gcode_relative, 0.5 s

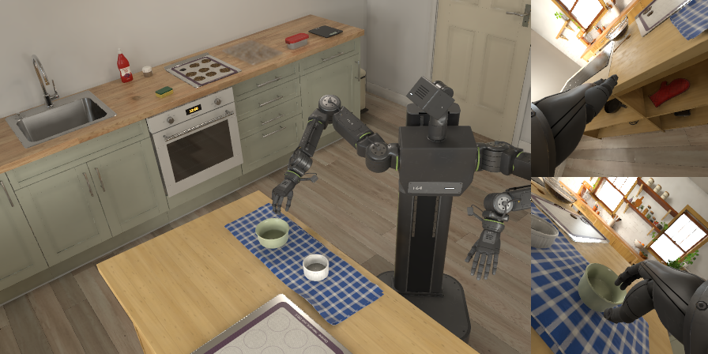R 255 -569 1010, 33 -16 -93, 79 -49 37, 42, tips 13 12 105, 20 67 105, 6 67 105, -8 34 56, -18 33 50. L 510 98 1008, 8 -3 -100, -94 34 -9, 25, tips 46 -87 62, 23 -121 81, 3 -128 86, -15 -122 82, -34 -103 71. Camera 1780 -265 2217, -81 -19 -56, -16 98 -10

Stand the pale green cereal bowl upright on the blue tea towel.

T1 G91 G1 X-13.7 Y-3.6 Z57.4 A5.3 B11.9 C1.6 S42.4
T2 G91 G1 X0.0 Y0.3 Z0.0 A0.0 B0.0 C0.0 S25.6
